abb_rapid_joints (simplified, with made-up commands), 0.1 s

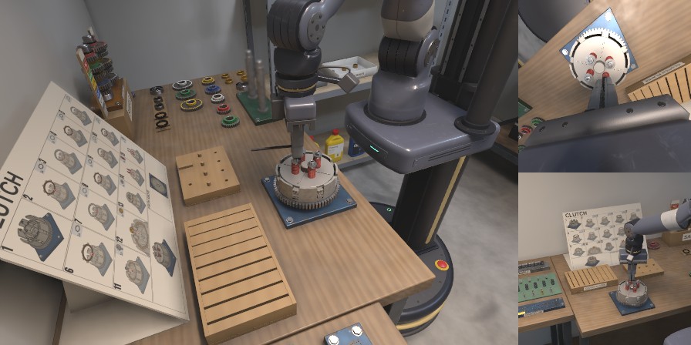R joints -26 27 92 0 61 -138, 438 184 1005, 0 0 -100, 28 96 0, 4. Torso joints 525. Base. Camera 635 631 1344, -20 -75 -63, -95 31 -8
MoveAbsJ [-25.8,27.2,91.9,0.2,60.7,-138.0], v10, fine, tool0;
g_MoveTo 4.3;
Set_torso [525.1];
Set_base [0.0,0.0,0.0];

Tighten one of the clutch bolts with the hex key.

MoveAbsJ [-25.8,27.3,91.9,0.2,60.6,-137.9], v20, fine, tool0;
g_MoveTo 0.3;
Set_base [0.0,-0.1,0.0];
